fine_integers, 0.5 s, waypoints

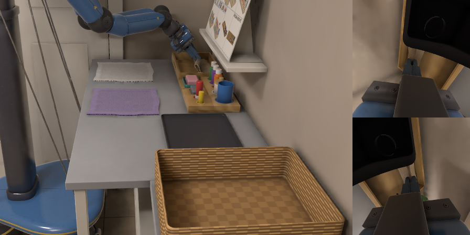R 658 119 83, 68 0 -73, 73 0 68, 4. L 657 243 82, 68 -1 -73, -73 0 -68, 4. Base. Camera 370 -1665 624, 11 90 -42, 99 -10 4
65769,11852,8282,17840,17846,7022,430,65742,24287,8229,-17829,17885,-7074,426,0,0,0

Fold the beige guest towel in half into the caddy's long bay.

63943,11879,6314,18573,18592,6090,115,63899,24279,6320,-18551,18624,-6120,0,-3,2,2
